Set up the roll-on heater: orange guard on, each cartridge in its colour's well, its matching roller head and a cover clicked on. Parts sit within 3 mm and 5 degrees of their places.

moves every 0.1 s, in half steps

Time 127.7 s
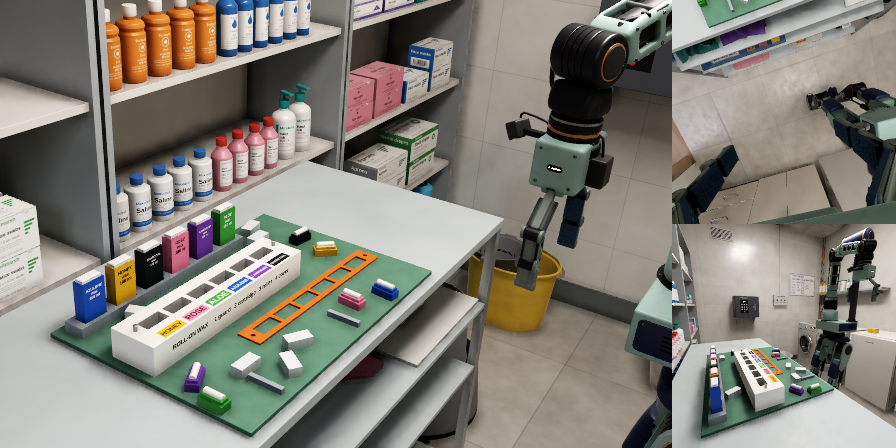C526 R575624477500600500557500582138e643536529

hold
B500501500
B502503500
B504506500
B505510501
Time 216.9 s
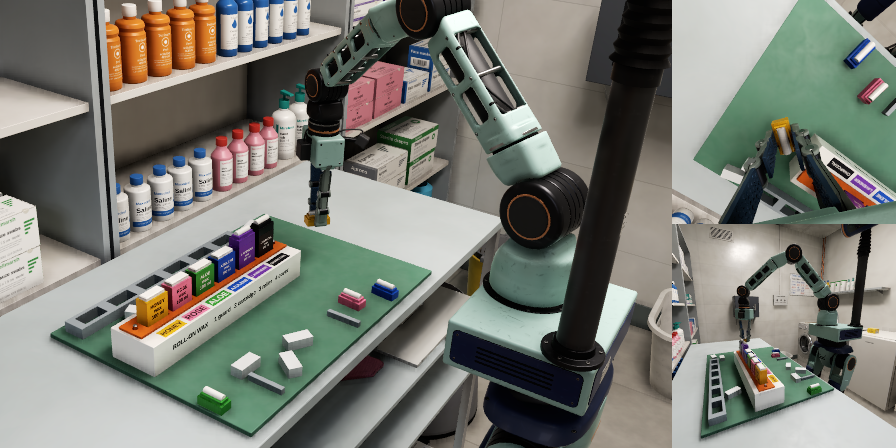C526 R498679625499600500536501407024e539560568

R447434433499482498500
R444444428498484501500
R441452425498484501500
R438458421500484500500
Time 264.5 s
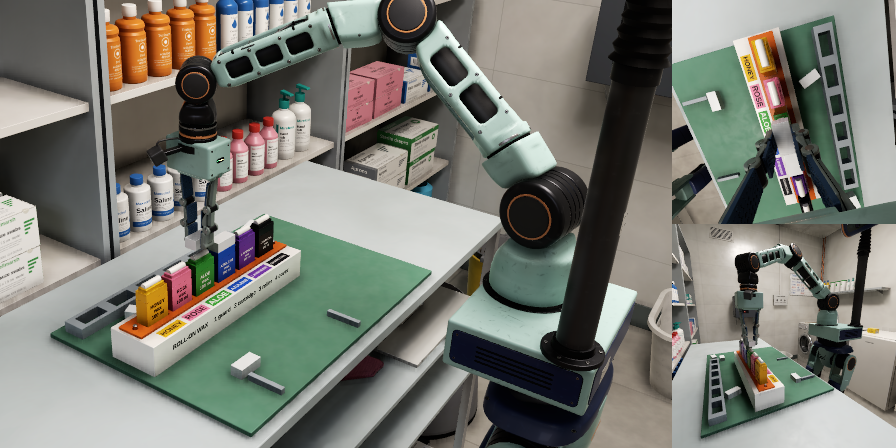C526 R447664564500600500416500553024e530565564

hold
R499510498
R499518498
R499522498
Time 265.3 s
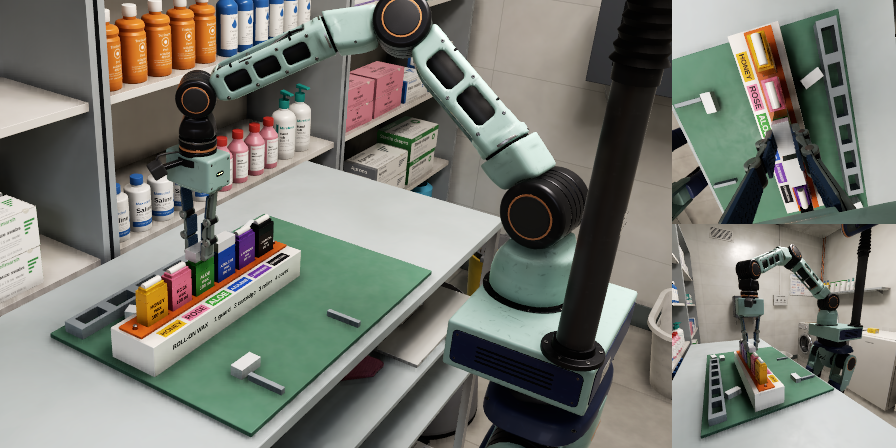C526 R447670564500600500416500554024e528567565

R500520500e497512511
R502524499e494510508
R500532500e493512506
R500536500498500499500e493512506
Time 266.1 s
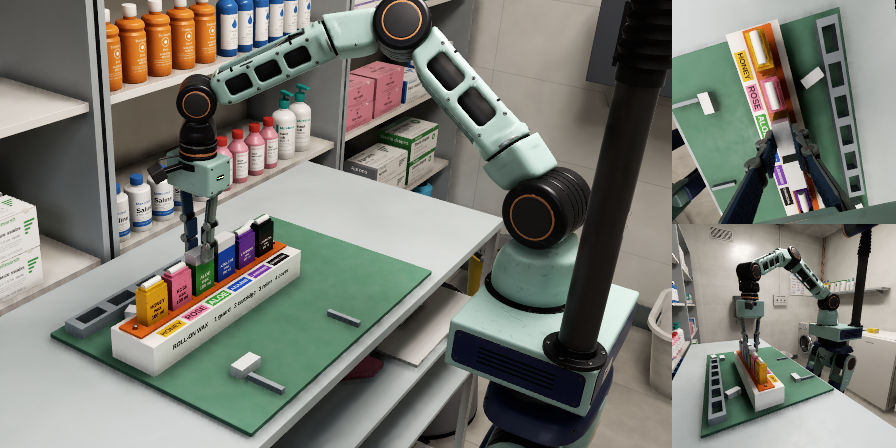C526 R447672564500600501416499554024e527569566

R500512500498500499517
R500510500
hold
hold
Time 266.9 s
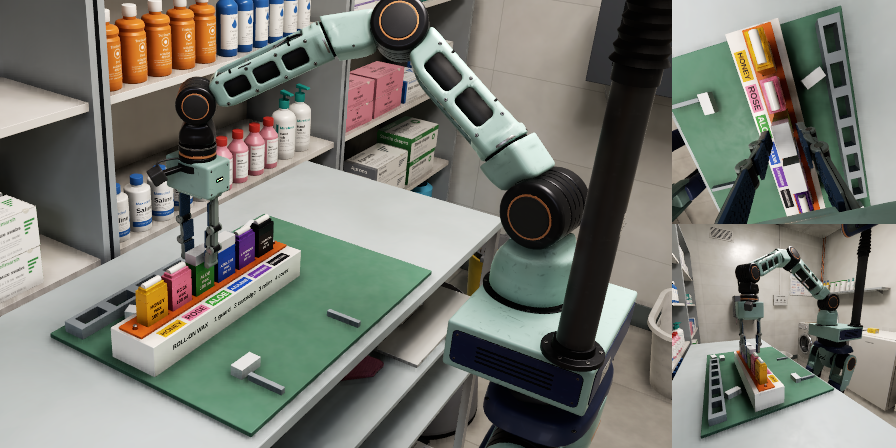C526 R447672564500600500416500554041e527569566

R500444500
R494438500500510500500
R483454498500522500500
R466482497500530500500
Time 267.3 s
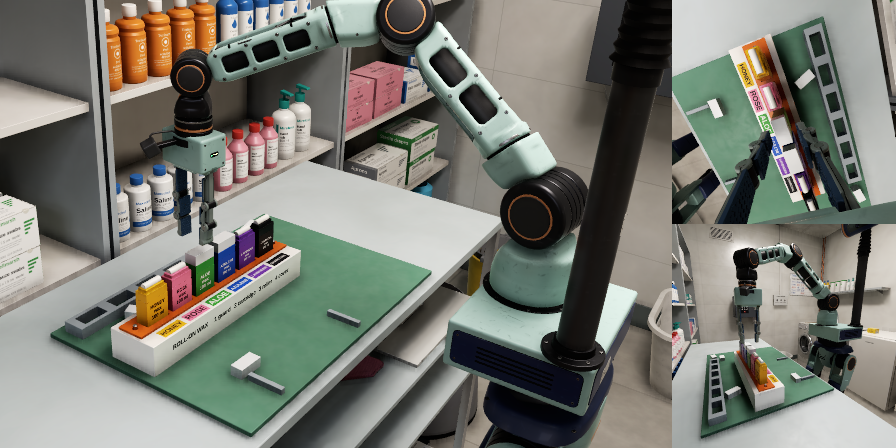C526 R444661564500600500422500562041e529566564

R457506495500534500500
R455522495500536500500
R458528497500538500500
R460532496500536500500
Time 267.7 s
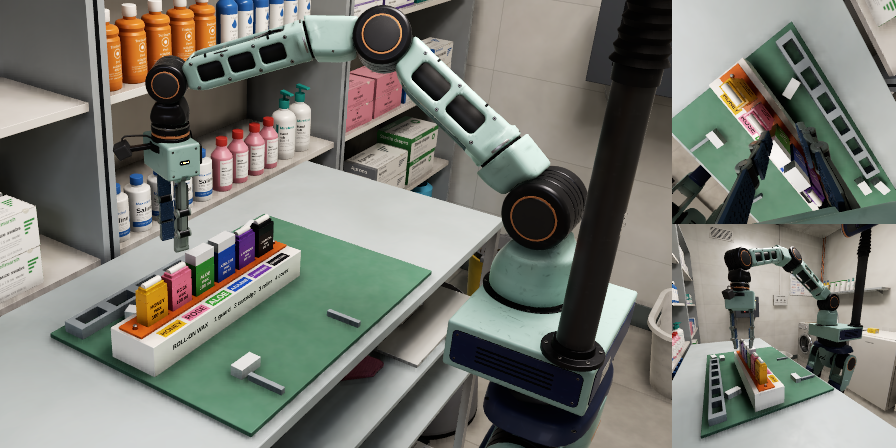C526 R435665563501600499442501582041e520573560

R462536496500536500500
R464538495501536502500
R468540496502536501500
R470542497502536501500
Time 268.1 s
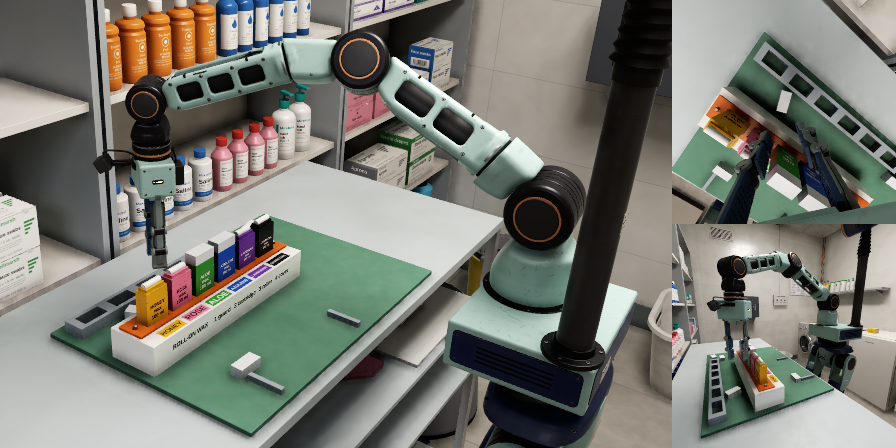C526 R428672562500600500463500593041e513582557

R472544497500536500500
R475544498500536500500
R477546498501536502500
R481546497501536502500
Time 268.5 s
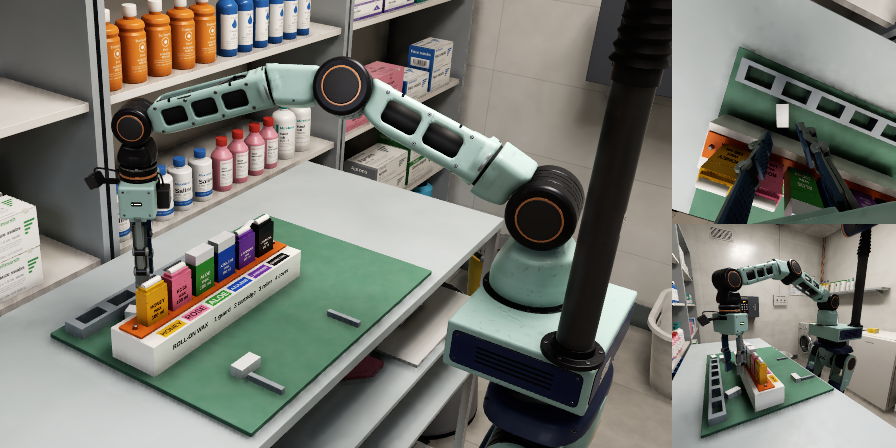C526 R421684561501600500494500600041e507591554

R485546498501536502500
R489546499501534502500
R494542500500530500500
R498526501500518500500
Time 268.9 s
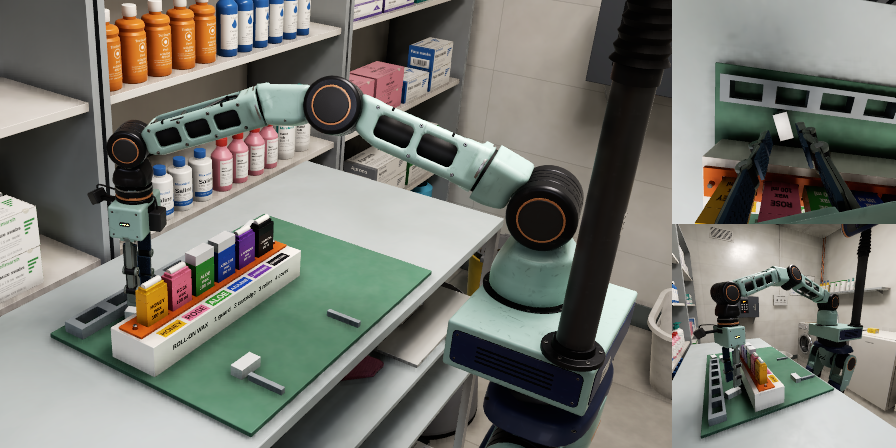C526 R420693561501600500518500598041e503598552

hold
hold
hold
R496526501500494500500
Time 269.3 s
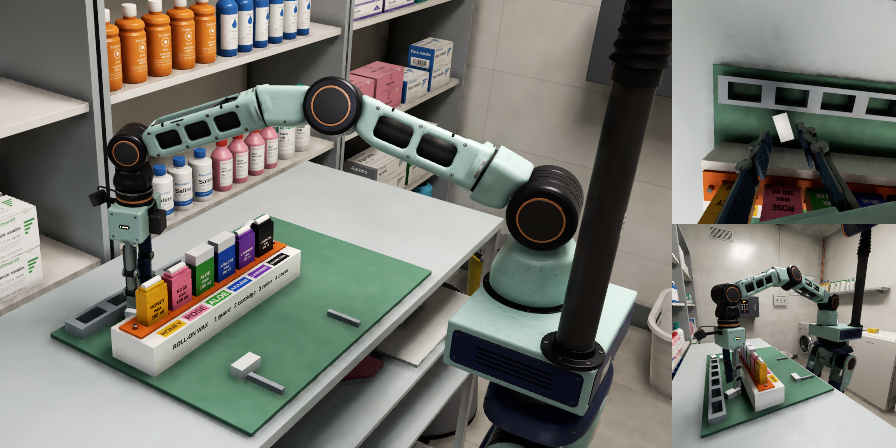C526 R419694561500600500518500598041e503599552

R496548501500492500500
R498546499
R498528501
R500514500
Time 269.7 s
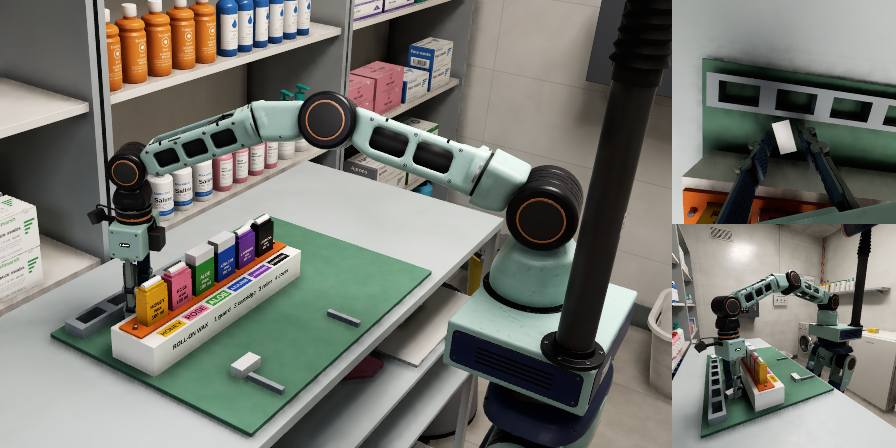C526 R419702561500600500515500599041e502604552

hold
hold
R501498502500498500460
hold
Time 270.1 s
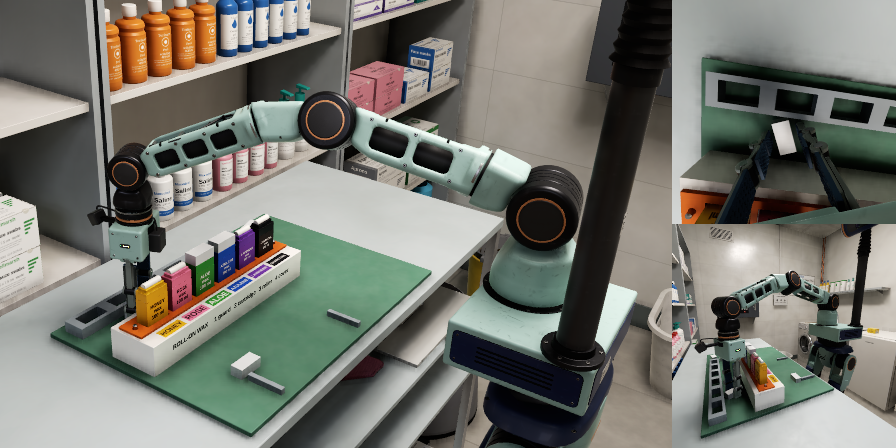C526 R419702561500600500514500599036e502604552

R500500500500500500500
hold
hold
hold
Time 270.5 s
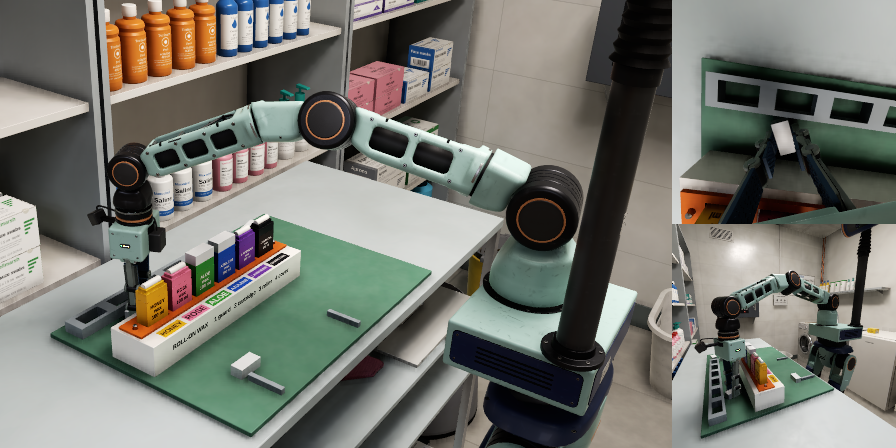C526 R419702561500600500515500599024e502604552

hold
hold
R500480500500490500500
R500458500500478500500
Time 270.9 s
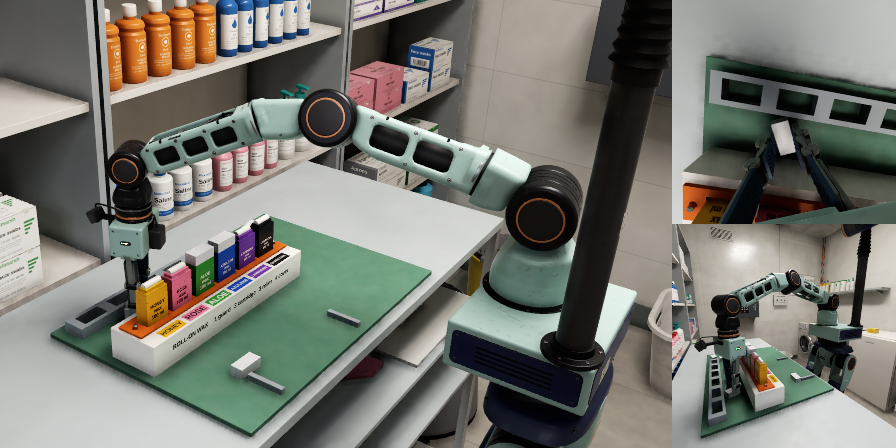C526 R419699561500600500509500600024e502603552

R501446498500470500500
R504450493500466500500
R504450491500466500500
R505448488500466500500
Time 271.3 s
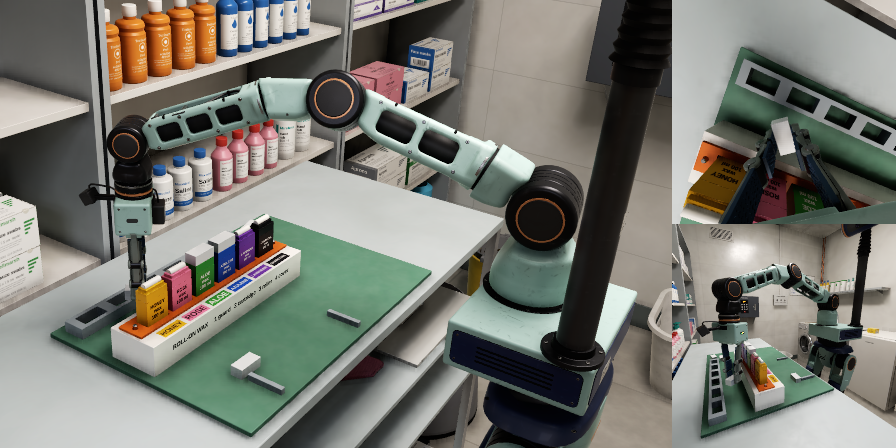C526 R420688560500600500484500599024e504596553

R507450486499466498500
R508450483499464498500e514474505
R509454481500464500500
R511456479500466500500
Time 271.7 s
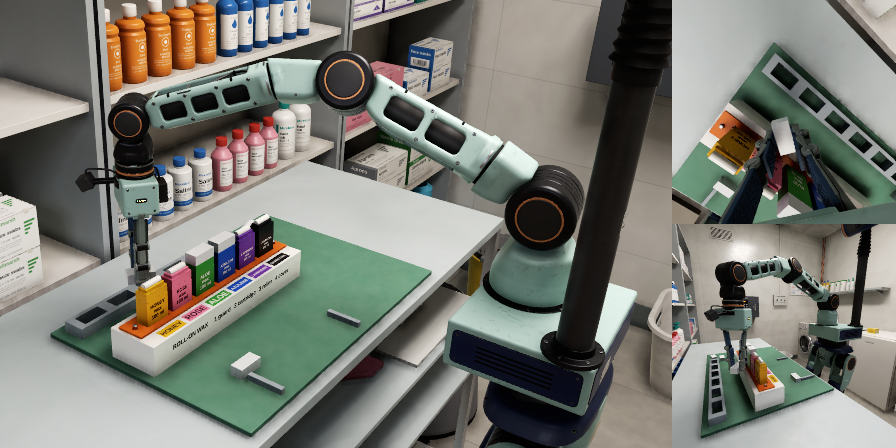C526 R422677556500600500458500591024e507589553

R513458472500466500500
R515460469499464498500
R516462467499464498500
R515466463500466500500
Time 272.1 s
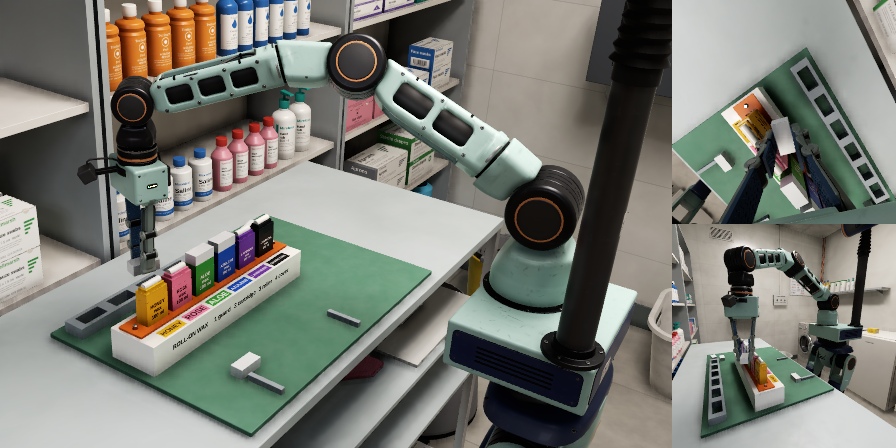C526 R425669549500600500435500576024e510582552

R518472460500466500500
R520476458500466500500
R520484459499468498500
R517490462499472498500
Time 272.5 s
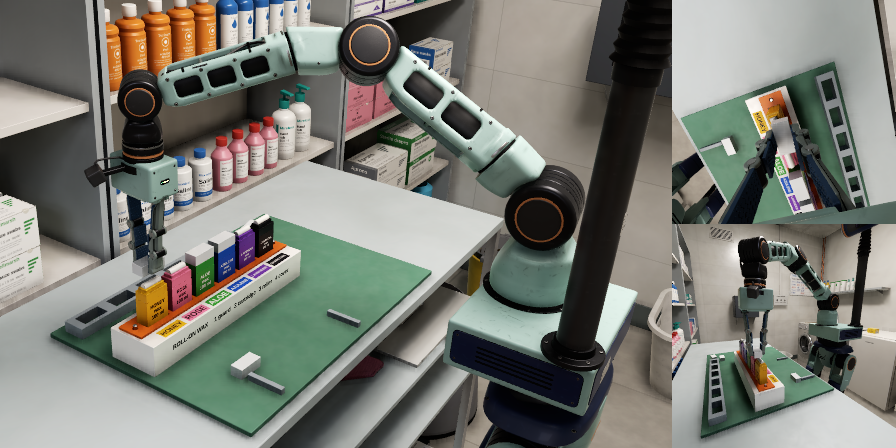C526 R429664540500600501418500558024e514575551

R510496477500482500500
hold
hold
hold
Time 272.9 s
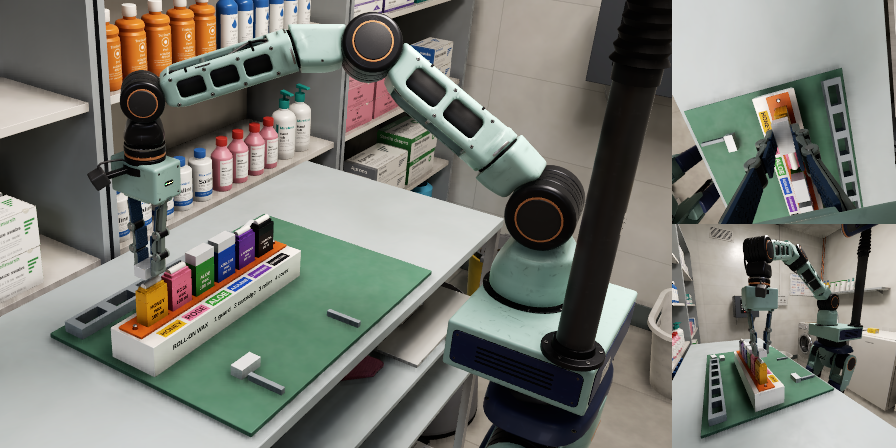C526 R430664538500600501415499553024e515574550

R500510500499500498500
R500520500
R501524502
R501522502498500501500
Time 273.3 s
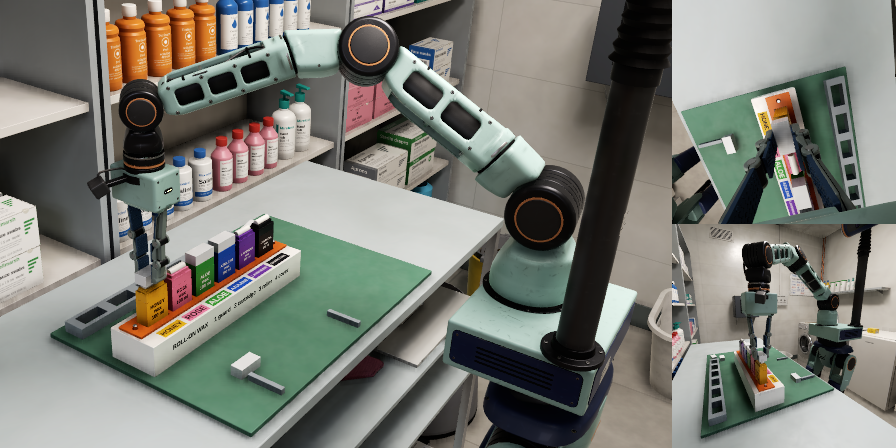C526 R430668538501600500415500553024e514575550

R500518500
R500518500
R500520500
R500522500
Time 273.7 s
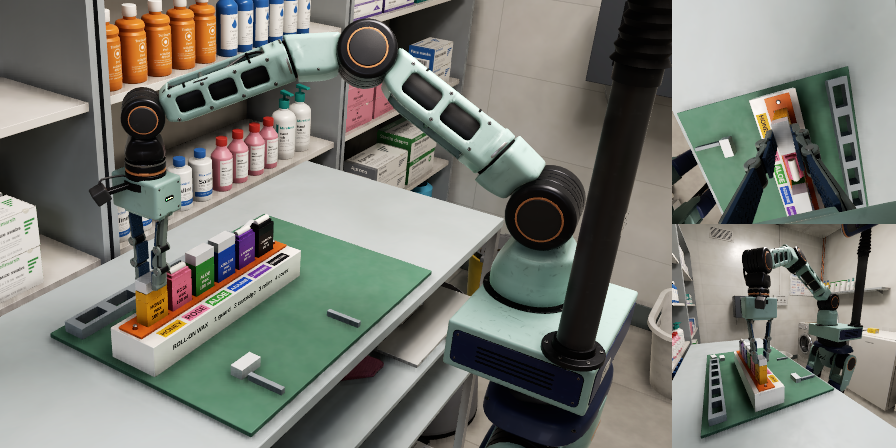C526 R430671538500600500415500553024e513576551

R500530500
R500540500
R500540500
hold
hold
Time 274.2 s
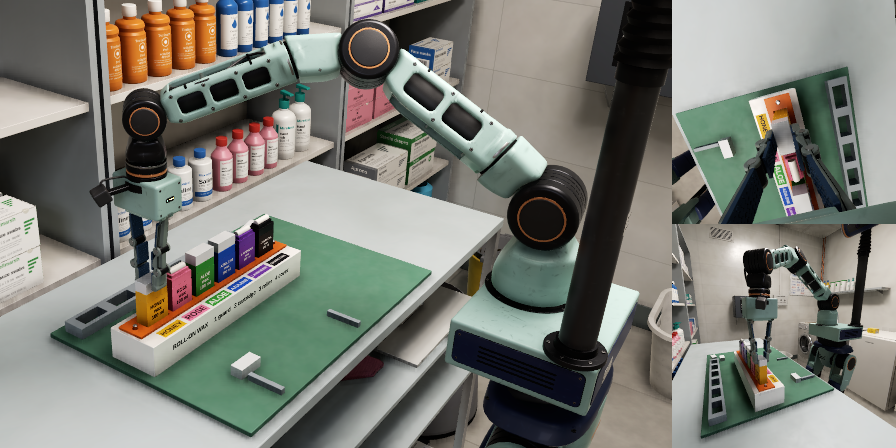C526 R430671538499600500415499553024e513577551

R500526500
R500512500499500498517
R500510500
hold
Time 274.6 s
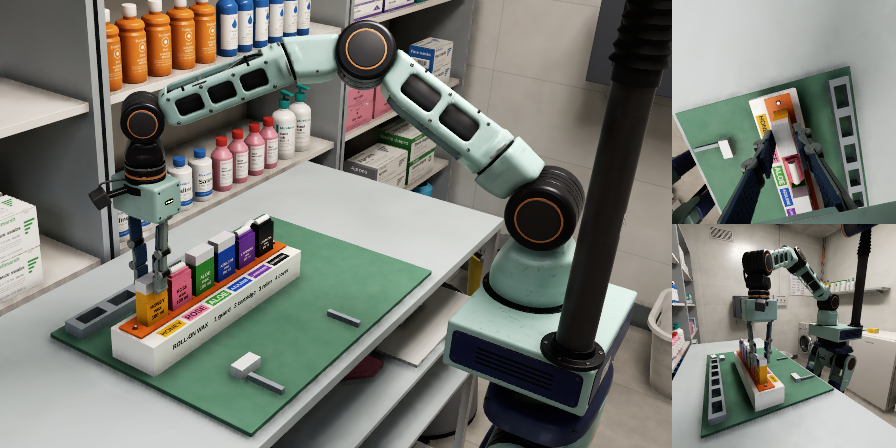C526 R430673538500600500415500553035e513577551

hold
hold
hold
hold
hold
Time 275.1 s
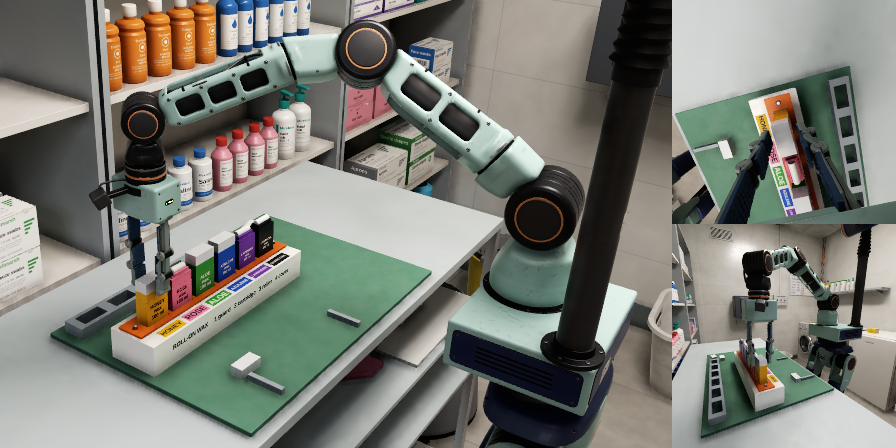C526 R430672538500600500415500553041e513577551

R501470504
R503440512
R511428532
R519436555
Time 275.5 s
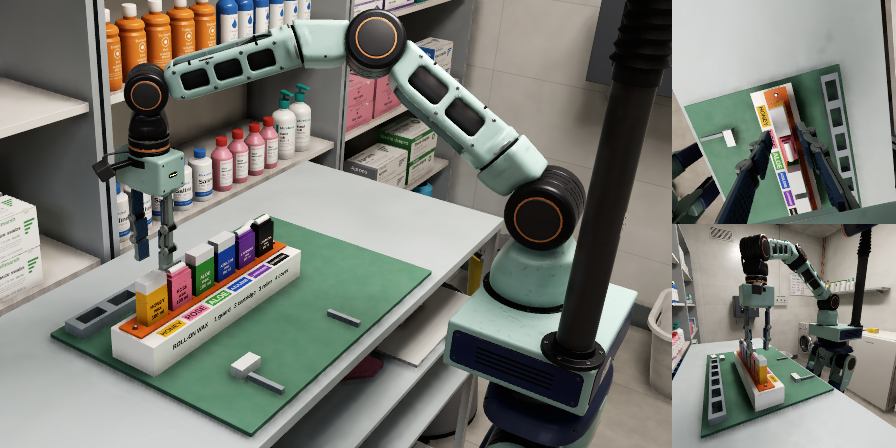C526 R432660543500600500415500553041e516573552

R527456578e533480539
R532478591
R535496600
R535506600499498498500
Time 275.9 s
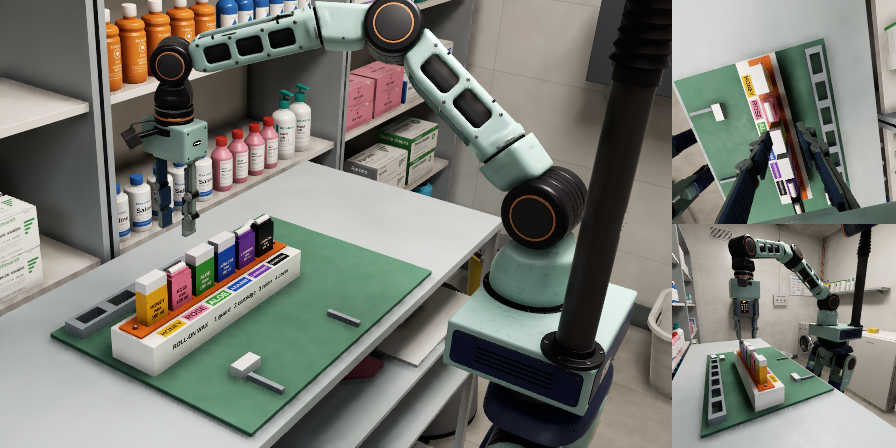C526 R439656563500600500415500553041e524569561

R534516599
R534522597
R534528597
R533530595
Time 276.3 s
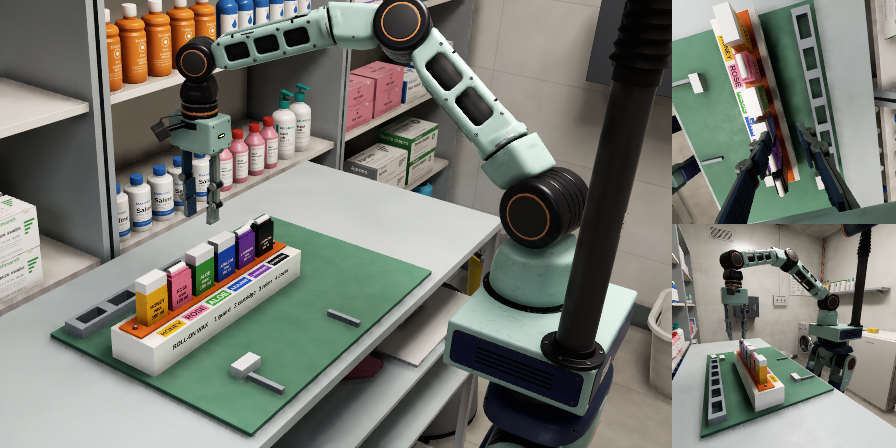C526 R446661584501600499415501552041e529570570

R533532595
R533534593
R533538593501498502500
R530540591
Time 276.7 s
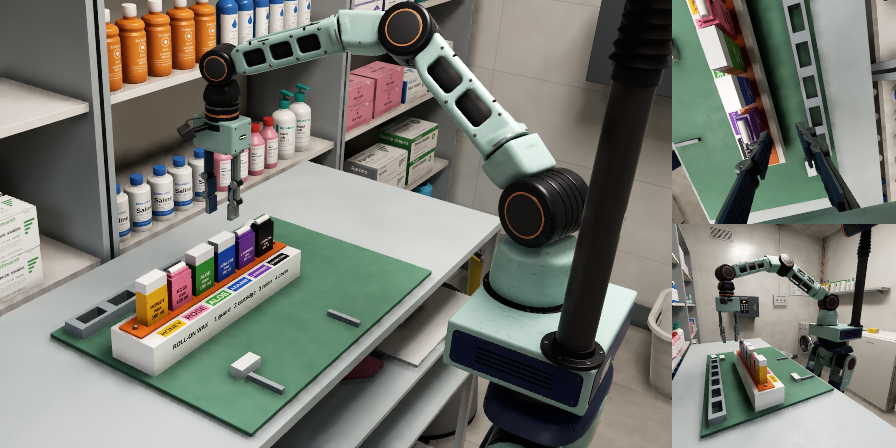C526 R453669605500600499414501551041e533574578

R533544593e514538546
R532546591502500499500
R532546589
R529548587
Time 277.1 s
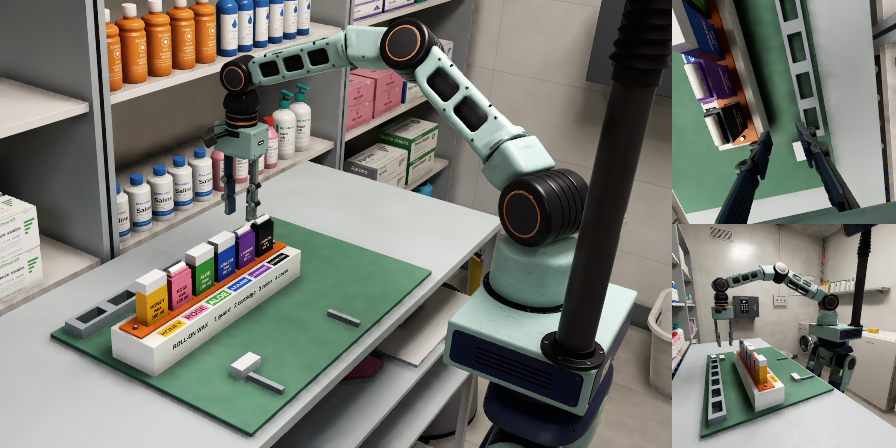C526 R460679625500600499414501551041e536583588

R529554585
R529558579500498500500
R522554560
R515548542
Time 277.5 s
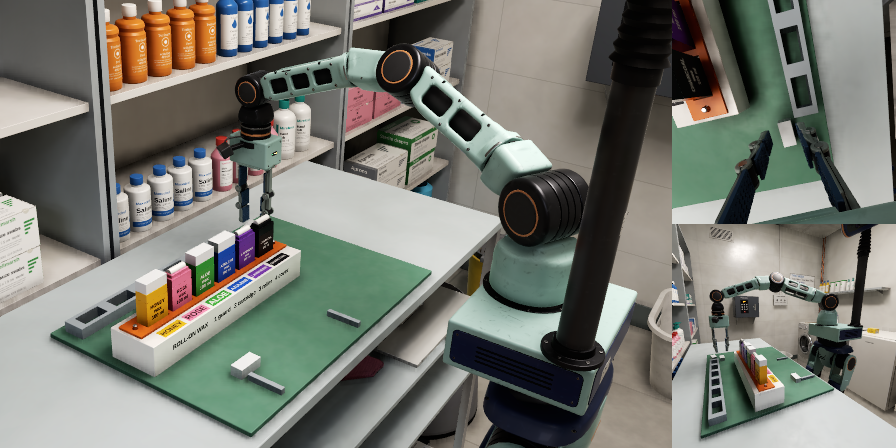C526 R465691640500600498414501550041e536595594

R508528521
hold
hold
hold
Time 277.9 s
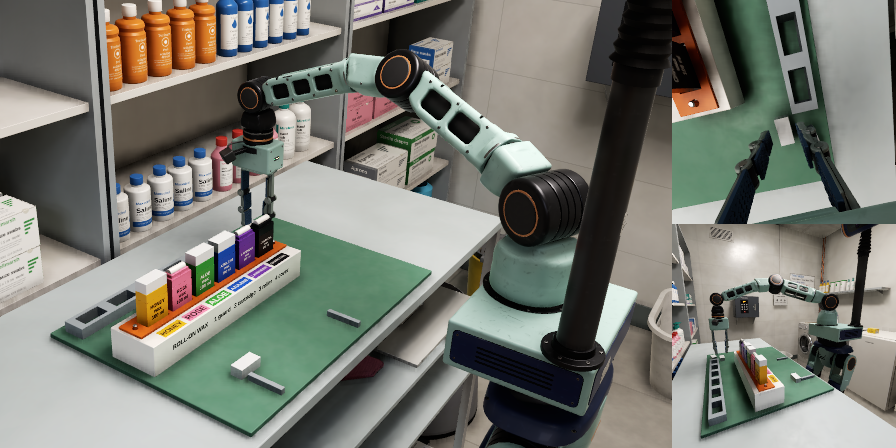C526 R466693641500600499414501550041e536598595

R500526500502502499500
R499550498502504499500
R499550496
R499532498
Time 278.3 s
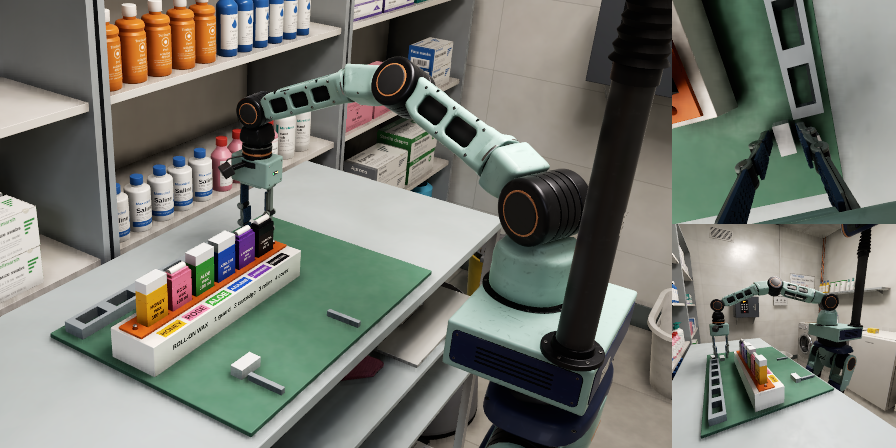C526 R466701641501600500415501552041e535602596

R500514500
R500504500
hold
R500498500500500500460
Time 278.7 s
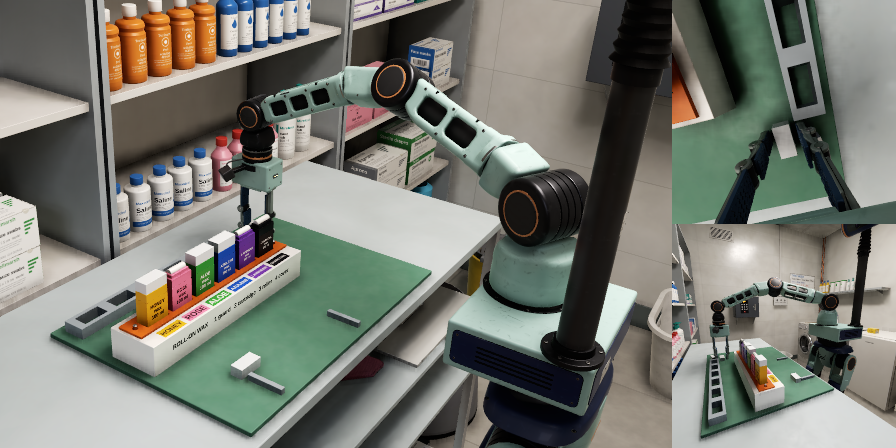C526 R466702641500600500415500552041e534603596

R500500500
hold
hold
hold
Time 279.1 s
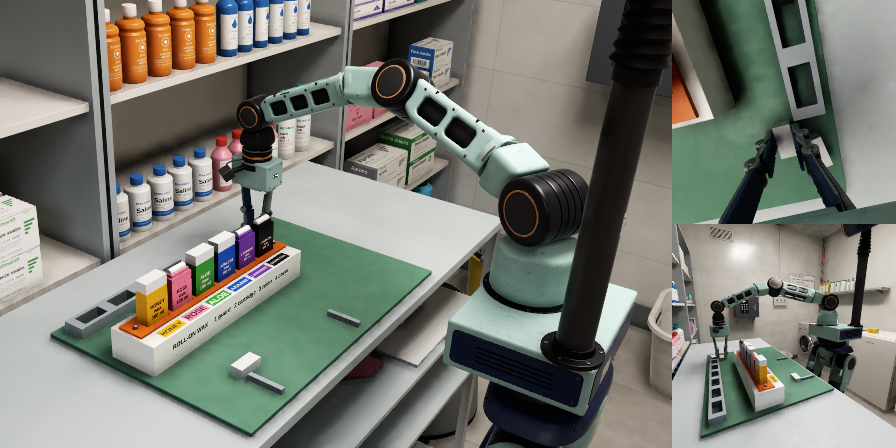C526 R466702641500600500415501552024e534603596

hold
hold
hold
R501468496
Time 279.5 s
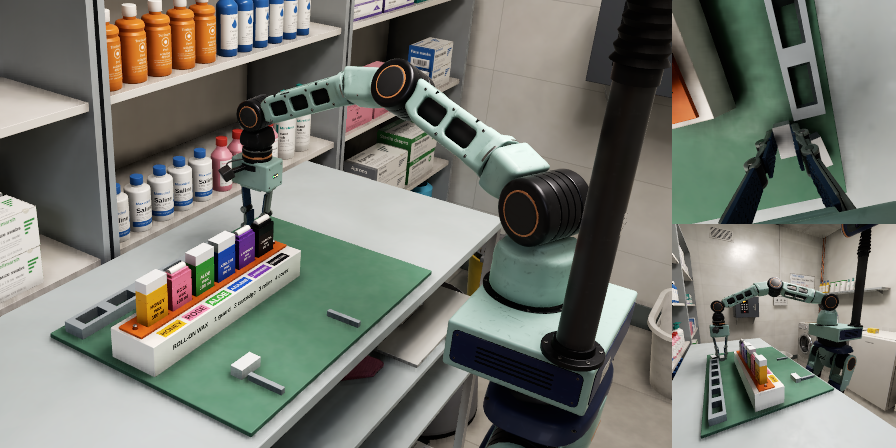C526 R466702641501600500415501552024e534603596

R502436491
R503412479
R504410462500502500500
R507412447e530422480
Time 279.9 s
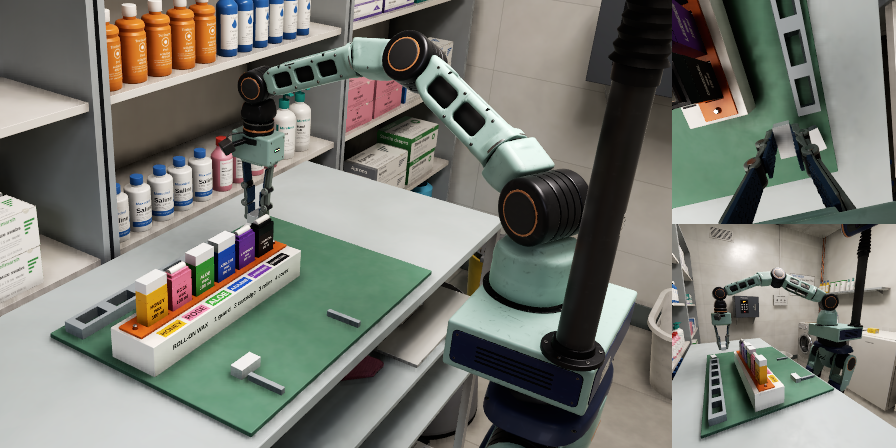C526 R466684635500600501415499553024e538589593

R507418434
R509428423
R509436417
R510446413
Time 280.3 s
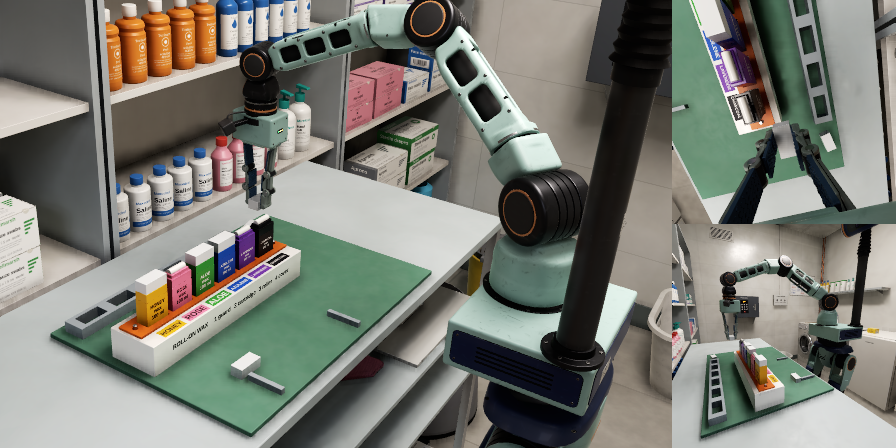C526 R469668618500600501415499553024e545572585

R509458411498502501500
R509478423
R507494440
R502502468
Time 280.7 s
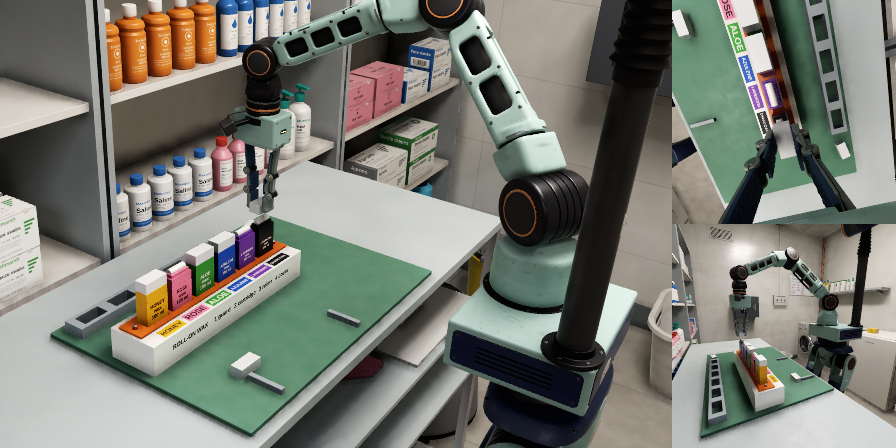C526 R471664603499600501415499553024e549561578

R499502490
hold
hold
R500508500499500498500
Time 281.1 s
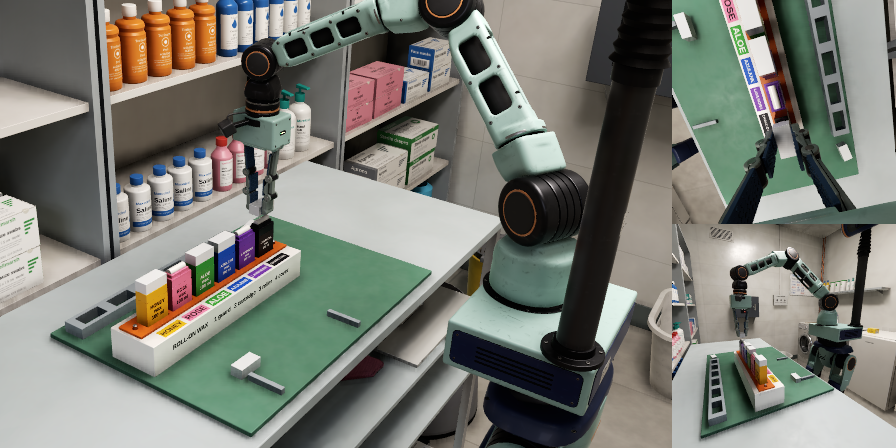C526 R470664602500600500415500553024e548561577

R501518498
R499522498
R499522498
R500520500
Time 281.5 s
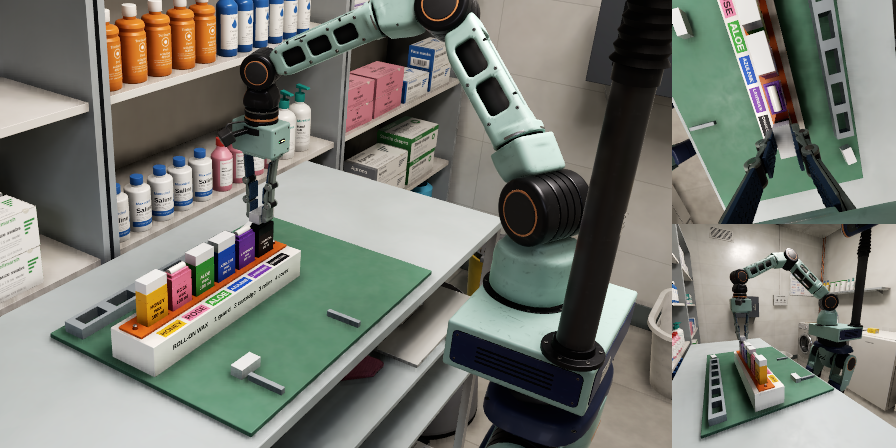C526 R471669602500600500415500553024e547563578

R500518500
R500518500
R500520500
R500528500
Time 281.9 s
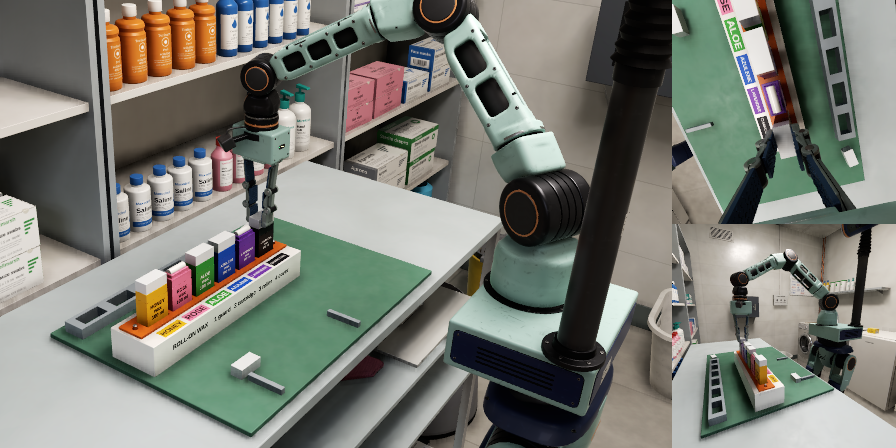C526 R470671602500600501416500554024e546564579

R500538500
R502540499
hold
hold
R502524499
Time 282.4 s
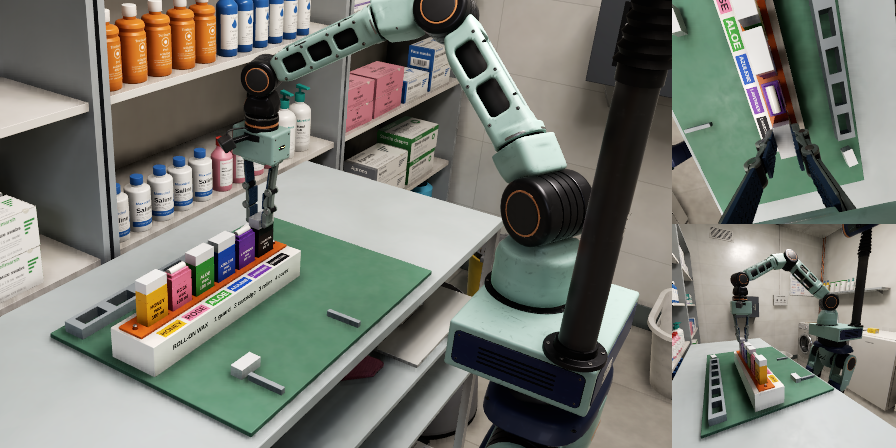C526 R470671602500600501416499554024e546564579

R502512499498500499512
R500510500
hold
R499500498
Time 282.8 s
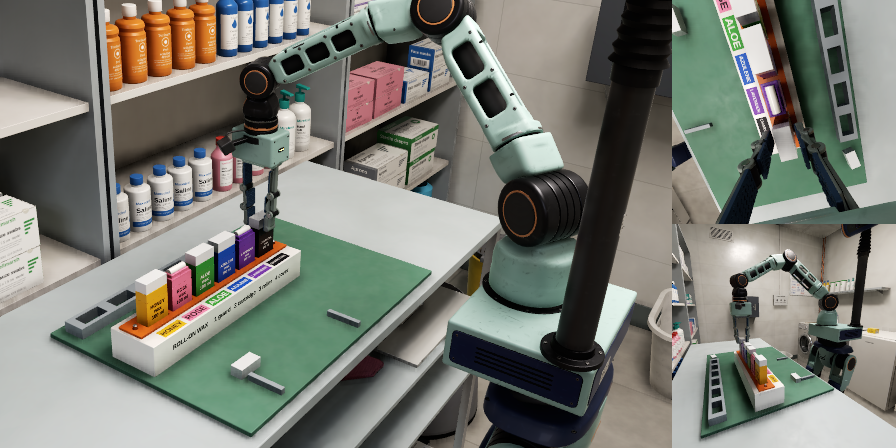C526 R470673602501600500416501554036e546565579

hold
hold
hold
R501472502
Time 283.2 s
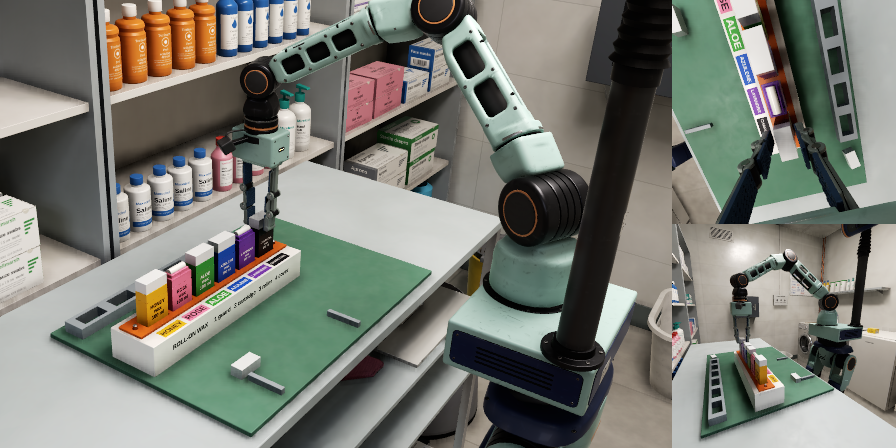C526 R471672602501600500416501554036e546564579

R501446498
R502450483
R500474463
R499500434
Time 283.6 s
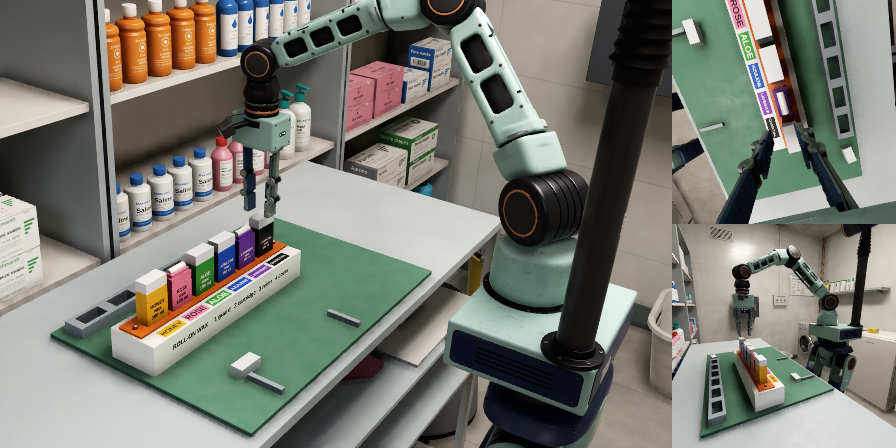C526 R471663596500600500416500554036e548559575

R501520409500502500500
R503530400e495482472
R502534398e491488473
R503538402500502500500e484490471
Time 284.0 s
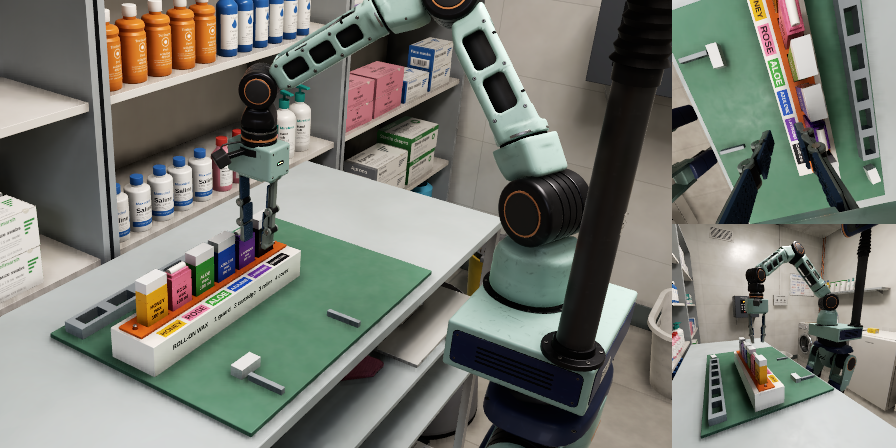C526 R471670575500600501416500555036e547555568

R503538400
R503540400
R501542402
R503542402500502500500
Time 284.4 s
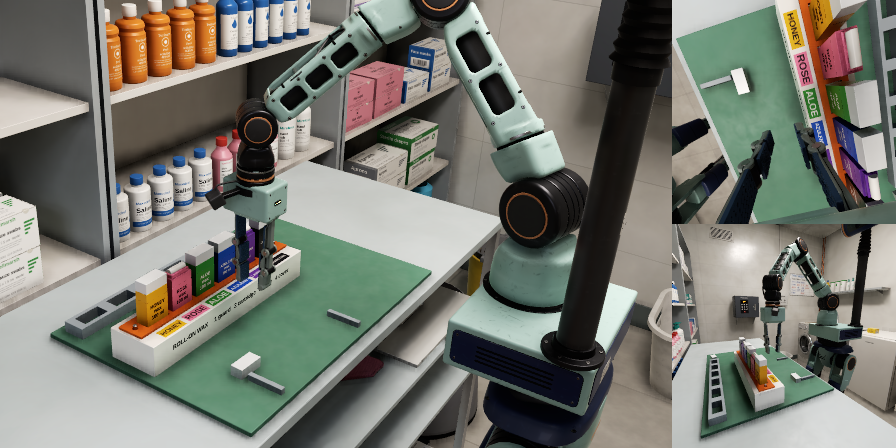C526 R472679553500600501417500555036e541554561

R503544402
R503546402
R503548408
R501544425499502502500
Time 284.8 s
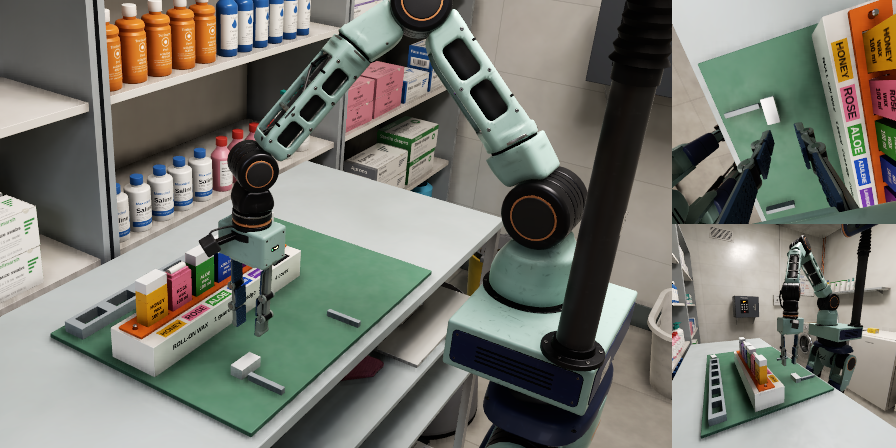C526 R473689532500600501417499556036e532557553

R502540446
R501522471
hold
hold
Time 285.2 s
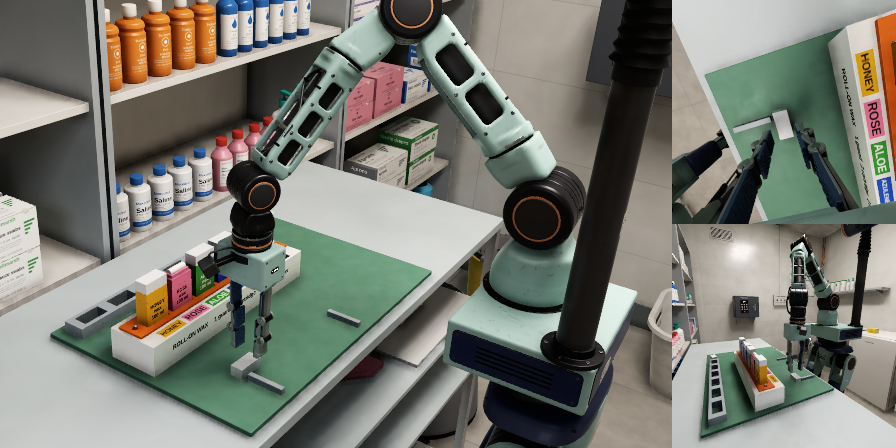C526 R473693527499600501418499557036e528559549

hold
R500526500500502500500
R498550499500504500500
R498546499
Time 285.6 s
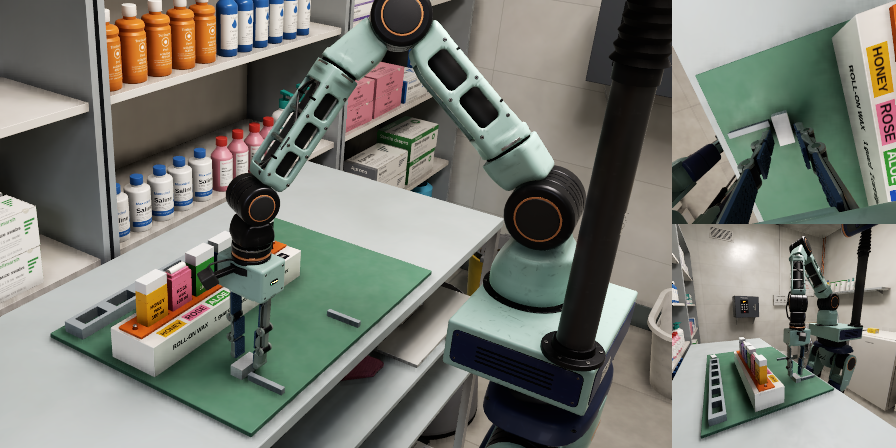C526 R473700527500600501419499558036e525562549

R500528500
R500514500
hold
hold
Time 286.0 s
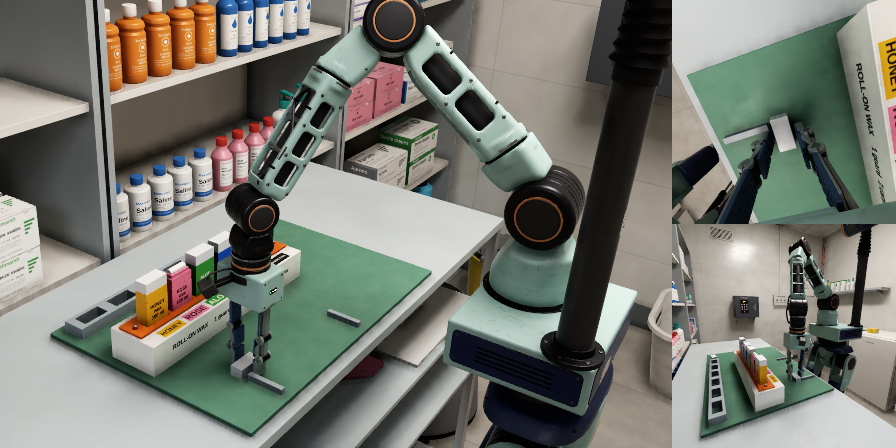C526 R473703527499600501419499558036e523564549

R500498500500500500464
hold
hold
hold
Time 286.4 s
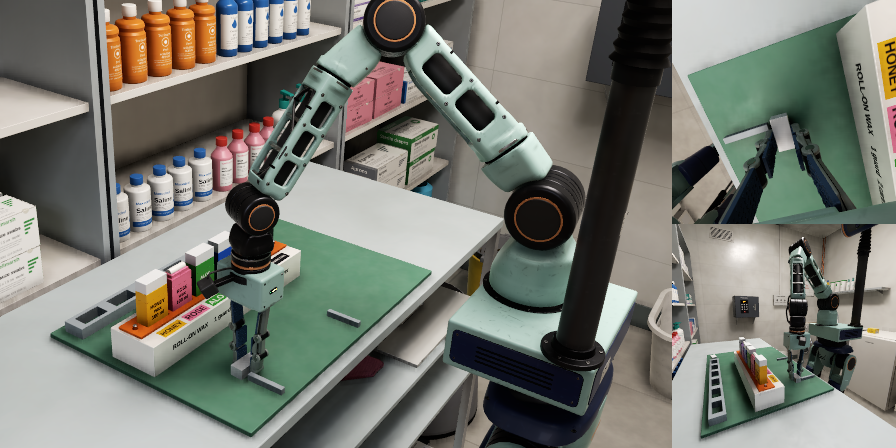C526 R473703527499600501419499558024e523564549

hold
hold
hold
hold
R490474509
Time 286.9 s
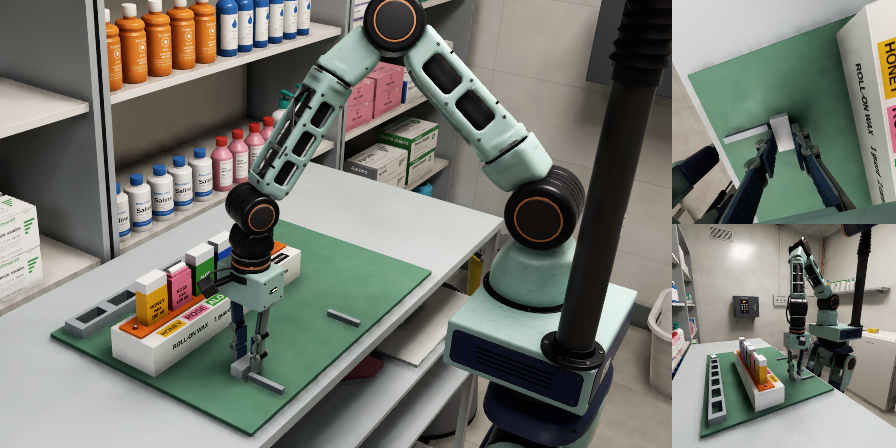C526 R473703527499600501419499558024e523564549

R476448519500498500500
R463434531
R452432538499498498500
R443430544499496498500
